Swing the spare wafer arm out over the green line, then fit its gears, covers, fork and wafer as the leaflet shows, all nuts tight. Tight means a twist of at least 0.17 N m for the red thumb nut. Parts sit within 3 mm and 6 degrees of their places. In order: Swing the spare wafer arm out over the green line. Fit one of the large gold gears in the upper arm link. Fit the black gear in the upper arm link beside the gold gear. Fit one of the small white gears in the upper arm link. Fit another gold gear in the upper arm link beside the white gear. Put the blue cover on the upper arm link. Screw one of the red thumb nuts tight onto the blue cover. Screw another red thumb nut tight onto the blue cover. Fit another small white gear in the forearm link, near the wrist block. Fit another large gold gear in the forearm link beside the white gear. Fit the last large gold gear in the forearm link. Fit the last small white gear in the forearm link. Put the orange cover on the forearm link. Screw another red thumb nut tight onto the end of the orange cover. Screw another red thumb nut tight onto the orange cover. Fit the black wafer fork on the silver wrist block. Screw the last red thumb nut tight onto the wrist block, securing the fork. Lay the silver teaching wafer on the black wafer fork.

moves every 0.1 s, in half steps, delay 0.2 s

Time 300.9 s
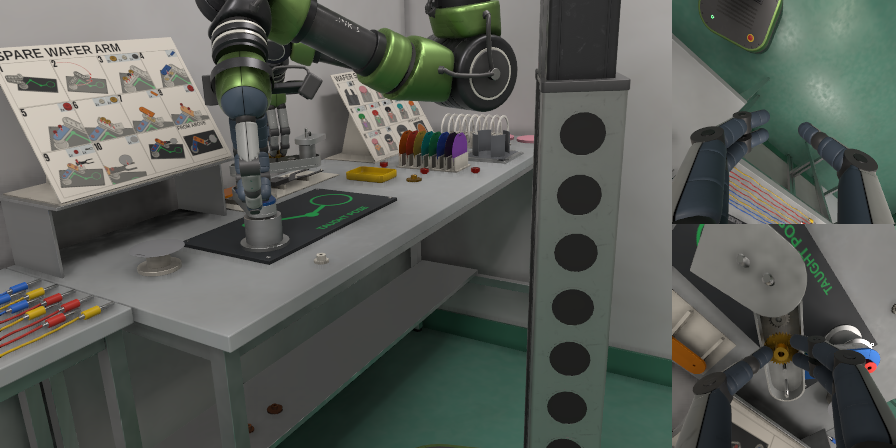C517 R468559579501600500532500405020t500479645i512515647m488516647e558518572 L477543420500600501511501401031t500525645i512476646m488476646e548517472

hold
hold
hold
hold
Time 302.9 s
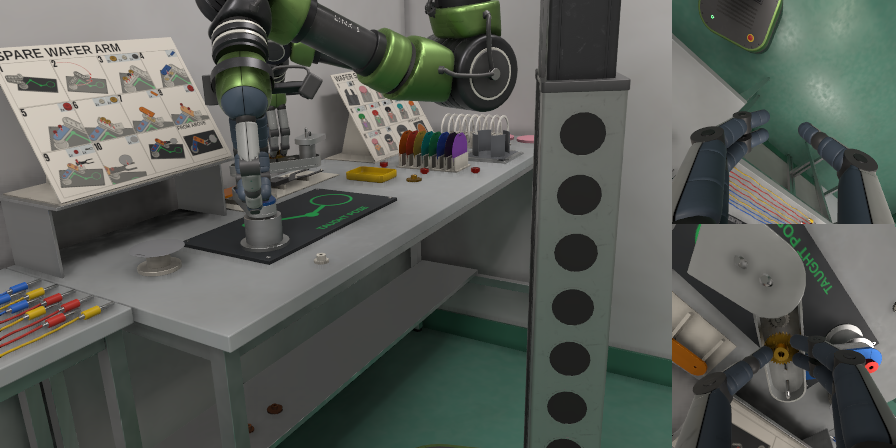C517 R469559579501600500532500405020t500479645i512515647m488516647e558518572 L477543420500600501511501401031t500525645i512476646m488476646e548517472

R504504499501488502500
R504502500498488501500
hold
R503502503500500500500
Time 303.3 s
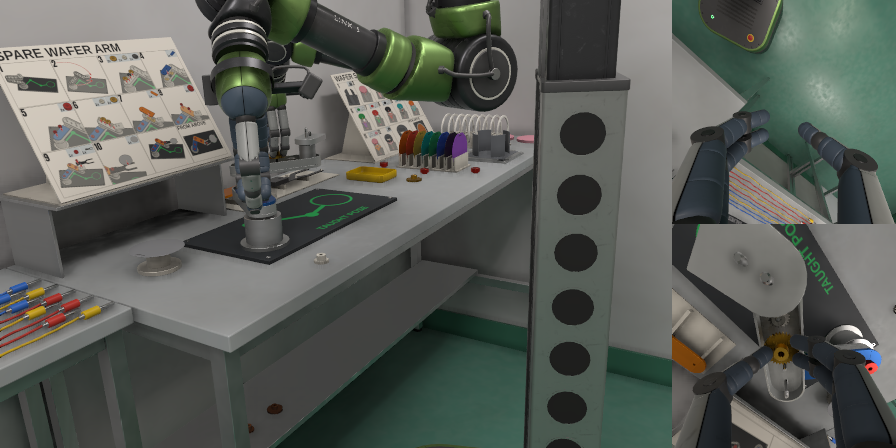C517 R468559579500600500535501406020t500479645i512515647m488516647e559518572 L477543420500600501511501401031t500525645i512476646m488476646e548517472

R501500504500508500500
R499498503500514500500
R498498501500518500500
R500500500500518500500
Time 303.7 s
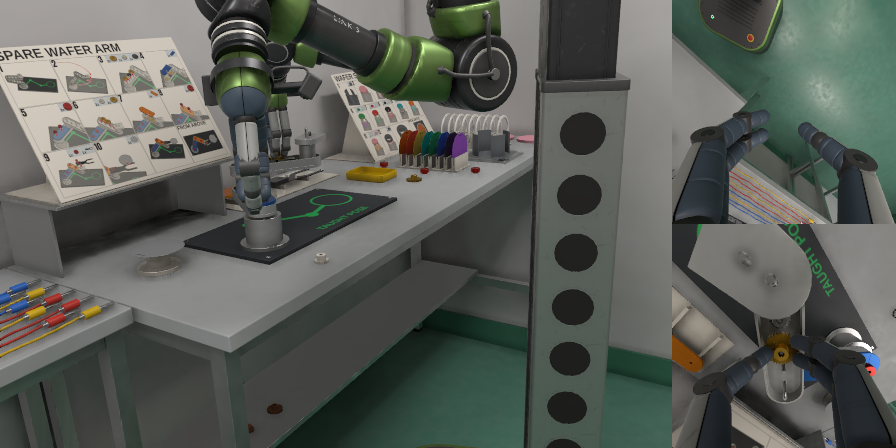C517 R468560579500600500535500406020t500479645i512515647m488516647e559518572 L477543420500600501511501401031t500525645i512476646m488476646e548517472

R499500498501514502500
R499502498
R501502497500500500500
R502502499500492500500
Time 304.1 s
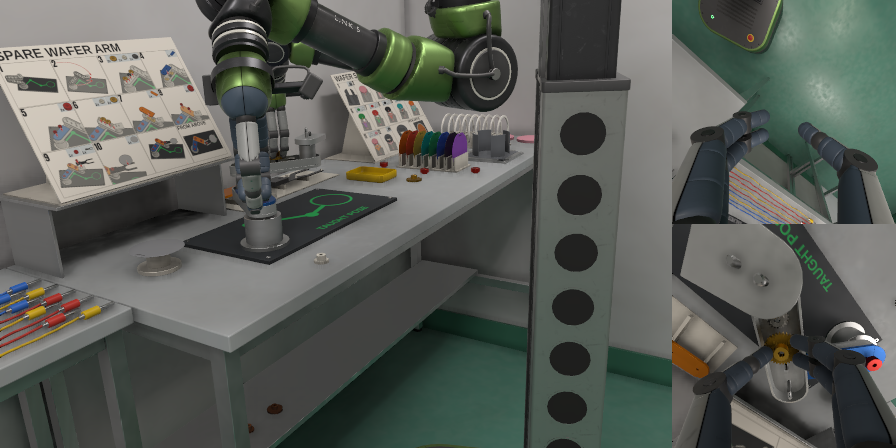C517 R468560579500600500527500404020t500479645i512515647m488516647e558518572 L477543420500600501511501401031t500525645i512476646m488476646e548517472

R503502501500488500500
R503500501
hold
hold
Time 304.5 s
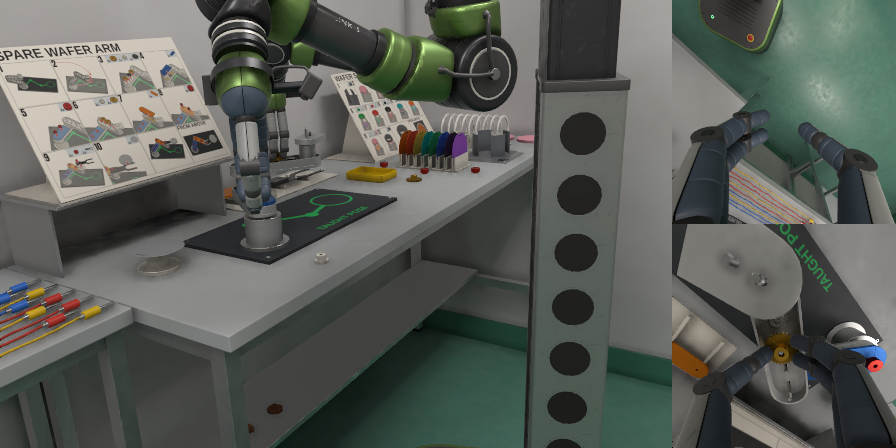C517 R468560579500600500530500405020t500479645i512515647m488516647e558518572 L477543420500600501511501401031t500525645i512476646m488476646e548517472

hold
R502500499
R502504499
R502508499
R502512499
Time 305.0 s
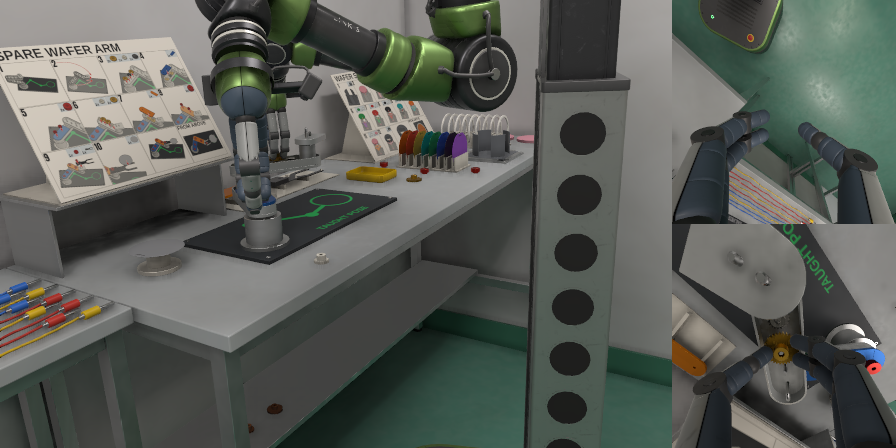C517 R468561579500600500531500405020t500479645i512515647m488516647e559518572 L477543420500600501511501401031t500525645i512476646m488476646e548517472

R502512499
hold
hold
hold
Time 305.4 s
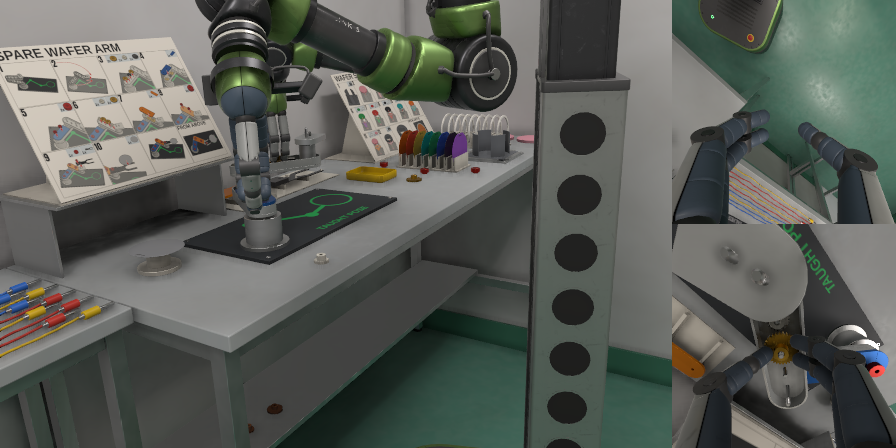C517 R468562579500600500531500405020t500479645i512515647m488516647e559518572 L477543420500600501511501401031t500525645i512476646m488476646e548517472

R503502501t500515494i500488495m500487495
Rt500510497i500494497m500493497
Rt500501500i500503499m500502499
Rt500497501i500508500m500507500
Rt500496501i500509501m500508501
R502500499t500495501i500510501m500509501
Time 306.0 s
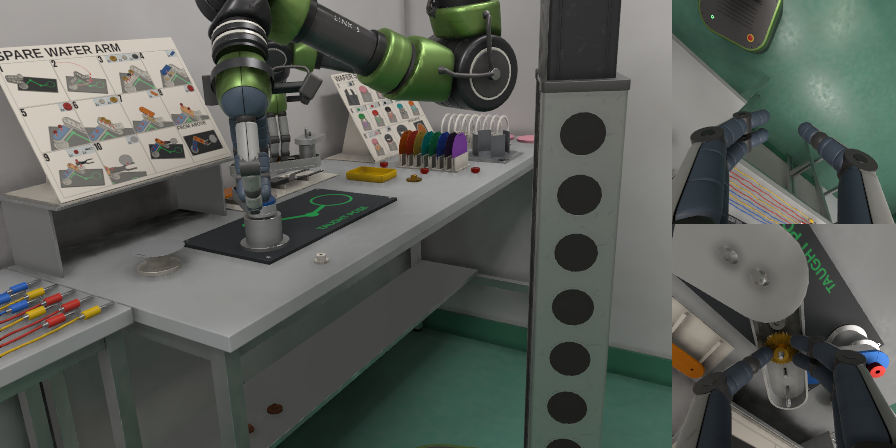C517 R468563579500600500531500405020t500479645i512516646m488517646e559518572 L477543420500600501511501401031t500525645i512476646m488476646e548517472

Ri500510501m500509501
Rt500494501i500510501m500509501
R504496499i500509502m500509502
R504480499t500495501i500509502
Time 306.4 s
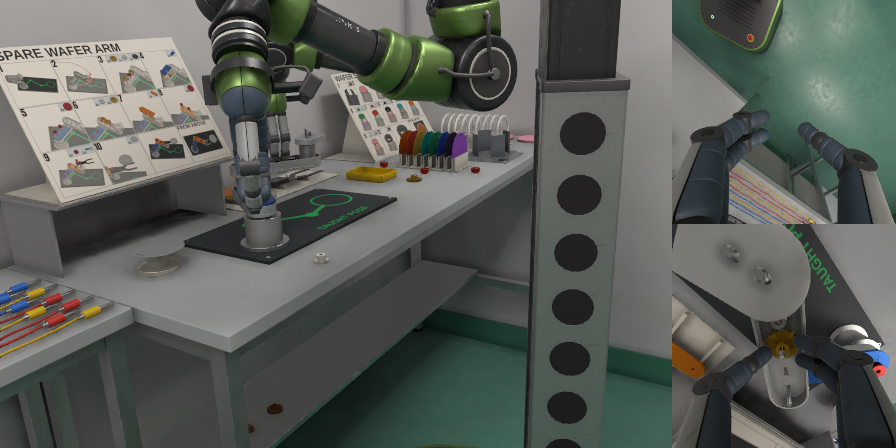C517 R468562579500600500531500405026t500477645i512521645m488521645e559518572 L477543420500600501511501401031t500525645i512476646m488476646e548517472

R510454503t500495501m500508502
R525420510500504500500i500504501m500505501
R546396521500510500500t500502500i500497500m500498500
R572390537500518500500i500495499m500495499
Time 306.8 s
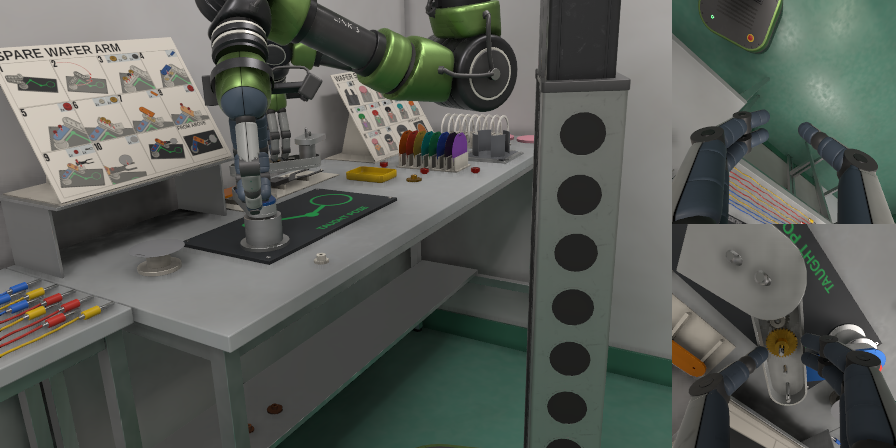C517 R469558579500600500531500405039t500472646i512529647m488528647e559518572 L477543420500600501511501401031t500525645i512476646m488476646e548517472

R590402556500524500500
R602432577500530500500i500497500
R608466592499536498500
R608500602499542498500
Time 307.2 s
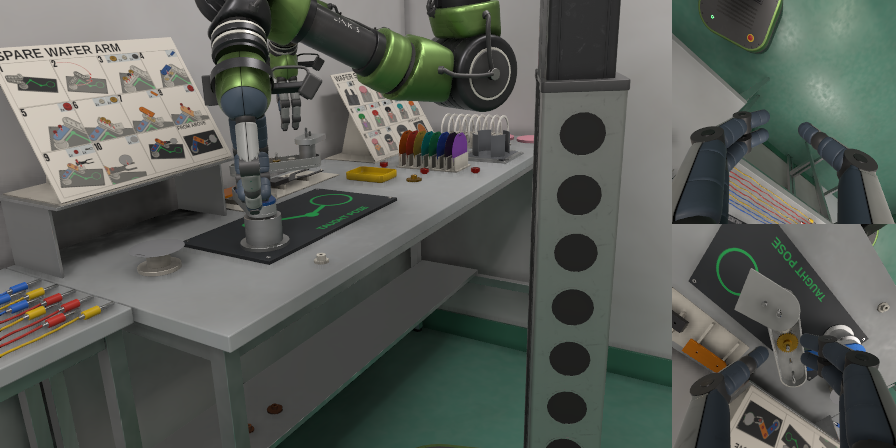C517 R479542585499600500522500402033t500475646i512525646m488525647e565518573 L477543420500600501511501401031t500525645i512476646m488476646e548517472

R605524606499546498500
R600544605502548499500
R598556604502550499500
R594564601502550499500
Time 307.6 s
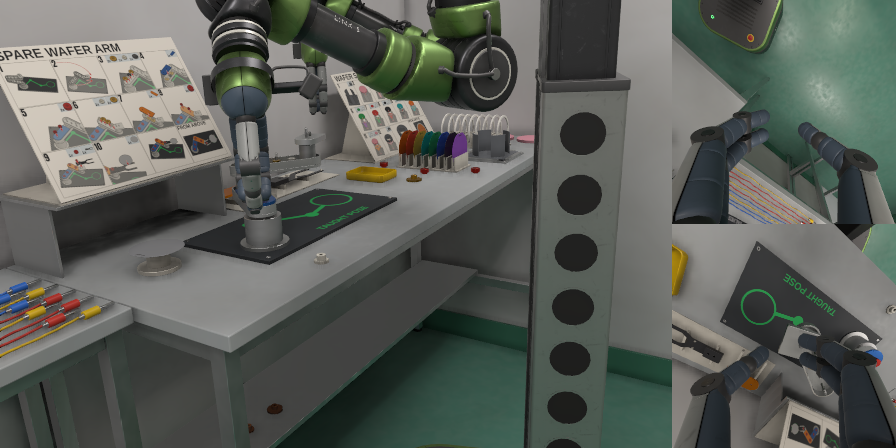C517 R495542601499600499500499400032t500475646i512524647m488524646e576518571 L477543420500600501511501401031t500525645i512476646m488476646e548517472

R594570599502552499500
R593574597502552499500
R593576597502552499500
R593578597501552497500
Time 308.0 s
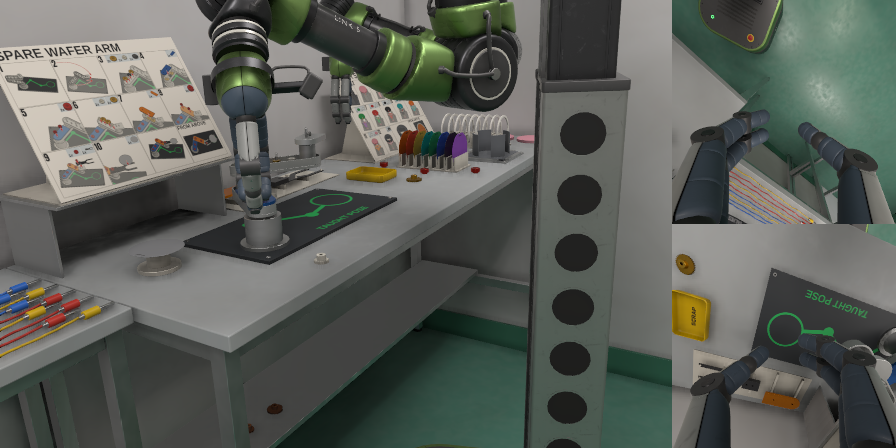C517 R510551617499600499473499404032t500475646i512524647m488524646e581516565 L477543420500600501511501401031t500525645i512476646m488476646e548517472

R593578597502550499500
R595578597502550499500
R594578595502550499500
R594578595501550497500
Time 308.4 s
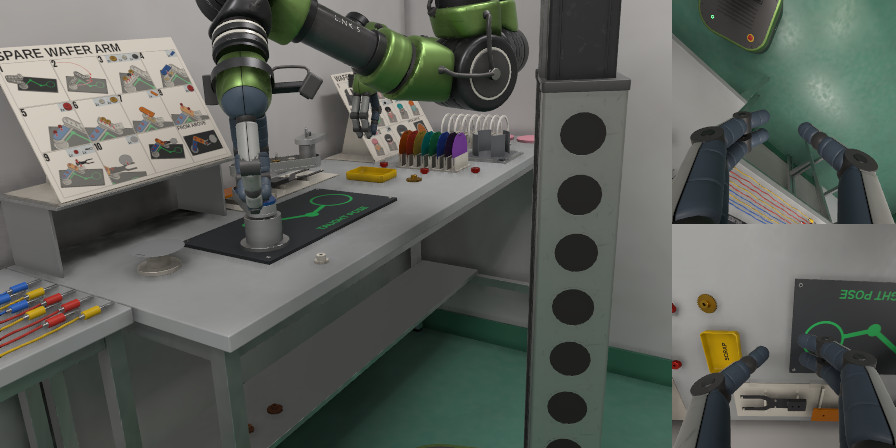C517 R524563632499600499448499415032t500475646i512524647m488524646e578517561 L477543420500600501511501401031t500525645i512476646m488476646e548517472

R593578593501548497500
R587572589502546499500
R579566577502540499500
R565554563502534499500
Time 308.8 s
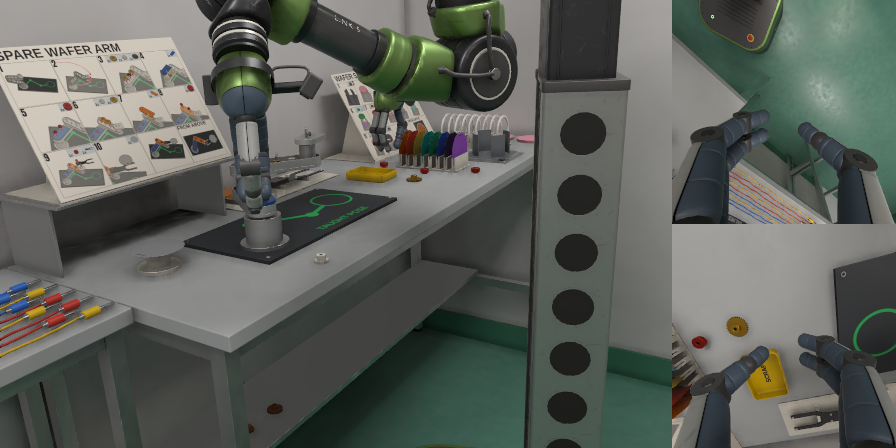C517 R538576647499600499427499432032t500475646i512524647m488524646e570518564 L477543420500600501511501401031t500525645i512476646m488476646e548517472

R550540547501526497500
R535528536502518499500
R524518523502512499500
R516510513502508499500
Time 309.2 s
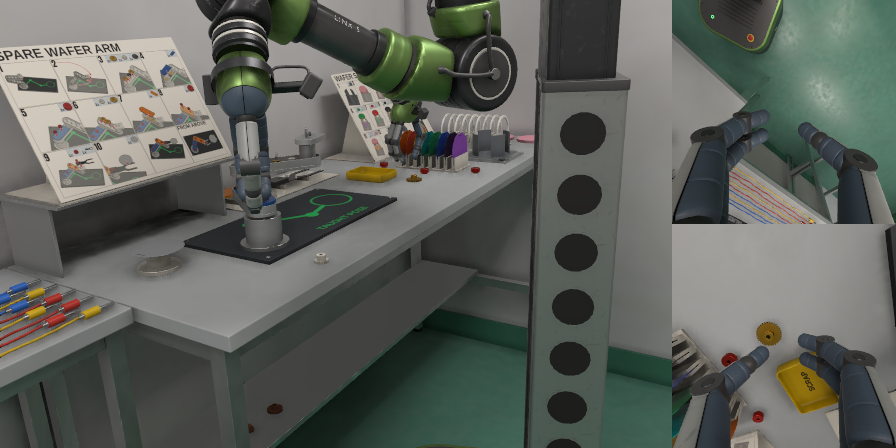C517 R547584657499600499416499446032t500475646i512524647m488524646e566518570 L477543420500600501511501401031t500525645i512476646m488476646e548517472

R509506507
hold
hold
R502500499
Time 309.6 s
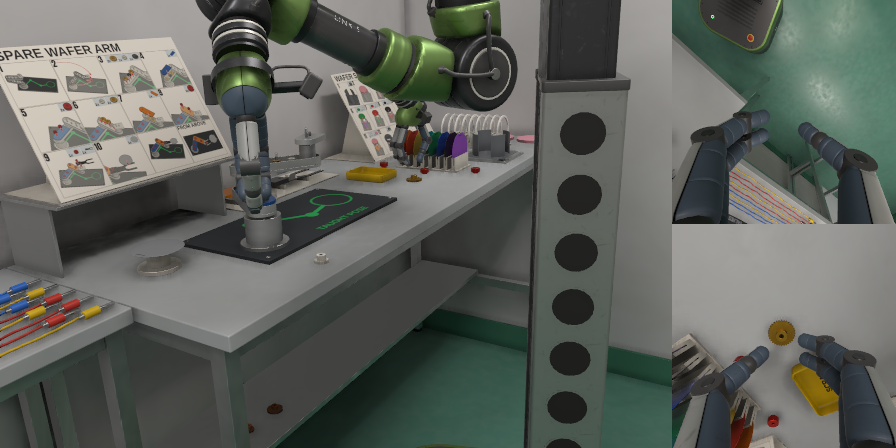C517 R550586660500600499414499450032t500475646i512524647m488524646e566518572 L477543420500600501511501401031t500525645i512476646m488476646e548517472

hold
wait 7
R503514497t500497500i500503500m500503500
R507528495
R507542495
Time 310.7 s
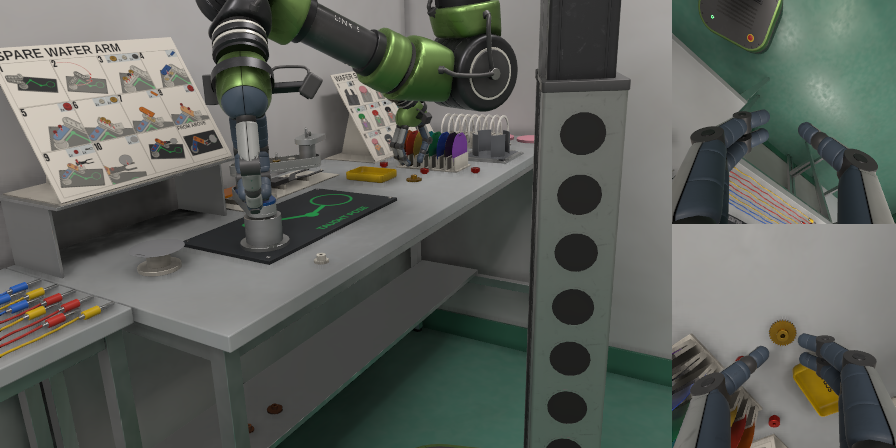C517 R550586660500600500414500450033t500474646i512524647m488524646e566518572 L477543420500600501511501401031t500525645i512476646m488476646e548517472

R505546496
R503544497
R502536499
R502526499
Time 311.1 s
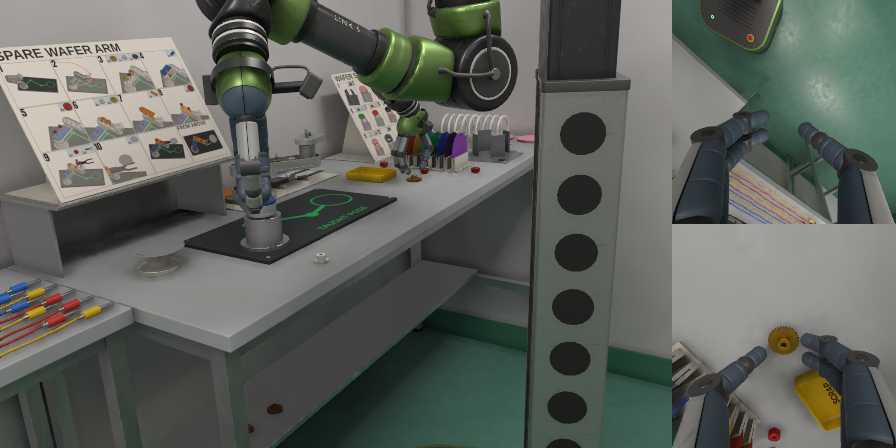C517 R550593659500600499414499450038t500472646i512526647m488527647e565518572 L477543420500600501511501401031t500525645i512476646m488476646e548517472

R502518499
hold
hold
hold
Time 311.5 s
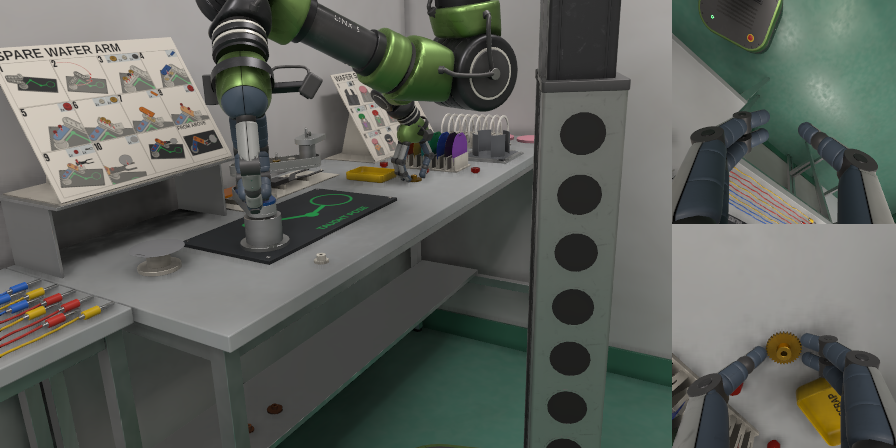C517 R551597659500600500414500450038t500472646i512526647m488527647e565518573 L477543420500600501511501401031t500525645i512476646m488476646e548517472

hold
R502498499
R502496499t500500499
R502494499
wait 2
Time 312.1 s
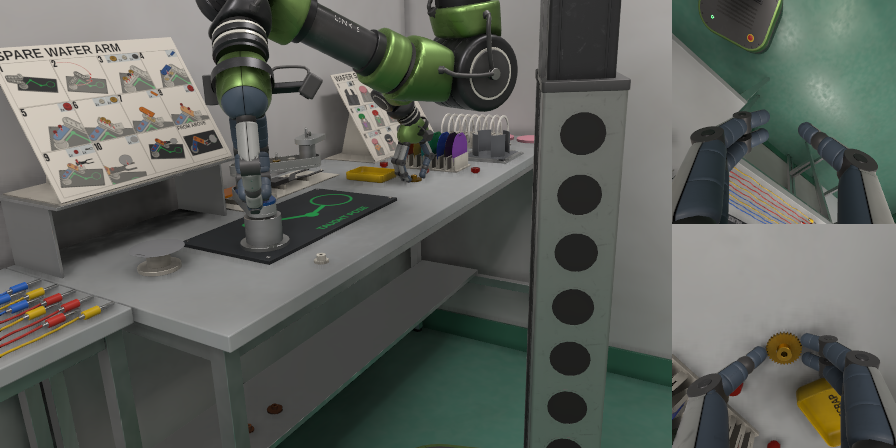C517 R551597659500600500414500450038t500472645i512526647m488527647e565518573 L477543420500600501511501401031t500525645i512476646m488476646e548517472

Rt500500501
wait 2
Rt500505500i500494500m500495500
Rt500506500
Rt500506500m500495500
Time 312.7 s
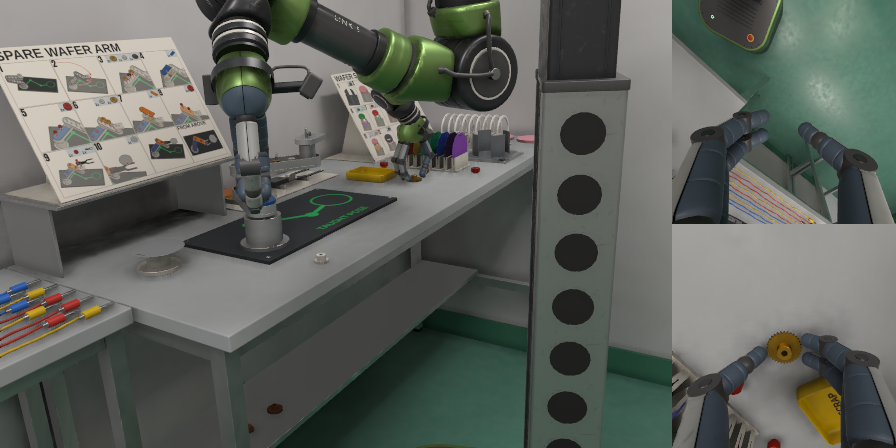C517 R551596659500600500414500450036t500473646i512526647m488526647e565518573 L477543420500600501511501401031t500525645i512476646m488476646e548517472

Rt500506500i500494500m500495500
Rt500506500i500494500m500495500
Rt500506500i500494500m500495500
Rt500506499i500499499m500495500
